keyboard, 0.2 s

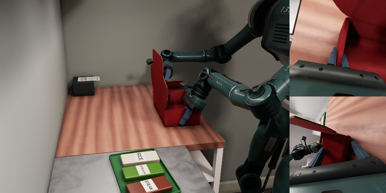R 83 419 1314, -15 47 -87, -48 73 48, 84. L 150 486 1046, -49 87 -8, -16 1 99, 9. Base. Camera 508, 0 34 94, 100 0 0

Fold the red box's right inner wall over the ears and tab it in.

R> s2 x1 L> x1
